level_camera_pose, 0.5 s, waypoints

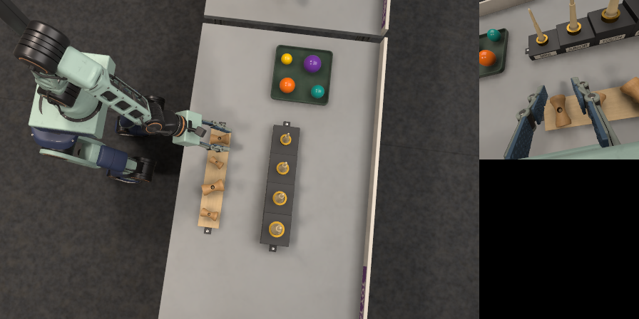R -54 1402 313, 69 72 -5, -7 0 -100, 49. Base. Camera 1499, 0 98 17, 100 0 0
R486851328569572495493500400049 B500500500

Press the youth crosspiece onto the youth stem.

R480854332566575498497500400049
